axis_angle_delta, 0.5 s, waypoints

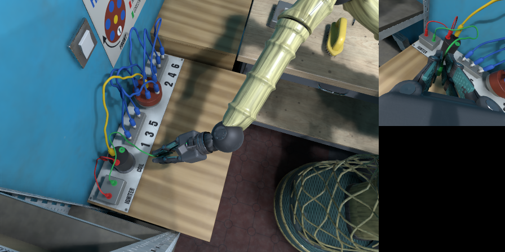R 928 31 160, 78 21 -58, 27 -96 0, 11. Camera 827 220 953, 4 -36 -93, -99 -15 2

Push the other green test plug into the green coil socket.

position: 8.3 -2.2 1.5; rotation: 0.28 -0.96 -0.06 26.1; gripper: 0.0
